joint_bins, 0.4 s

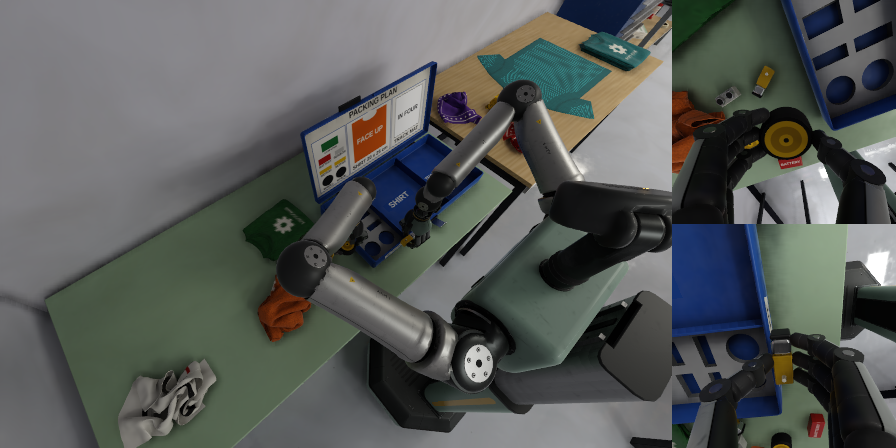R joints 119 18 -123 127 -56 9 16, 388 -75 106, -1 0 -100, -100 3 1, 18, tips 0 -20 144, 23 15 146, 0 16 146, -23 16 146. L joints 118 30 -118 112 -68 17 -129, 492 143 158, 1 -1 -100, -47 -88 0, 54, tips 0 39 145, 23 -25 147, 0 -33 146, -23 -25 147. Torso joints 704. Base. Camera 170 489 1053, 39 -35 -85, -64 -77 3

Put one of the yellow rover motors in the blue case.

124 120 122 86 128 145 93 6 128 128 128 128 128 128 128 128 128 128 128 128 128 128 128 128 128 128 128 81 128 128 128 128 128 128 128 128 128 128 128 128 128 128 128 128
